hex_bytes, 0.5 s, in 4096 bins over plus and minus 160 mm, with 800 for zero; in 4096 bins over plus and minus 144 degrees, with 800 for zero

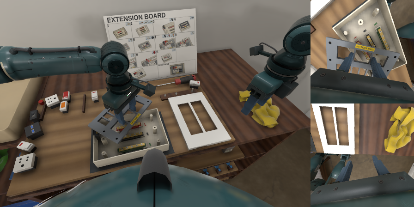R 293 342 291, 1 100 0, 87 -1 49, 60. L -93 404 306, 0 100 -1, -51 -1 -86, 51. Base. Head 0 49. Camera 504, 0 75 66, 100 0 0

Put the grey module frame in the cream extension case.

80080080080080080074099D9B68107FC7FE9C8A00800800800800800
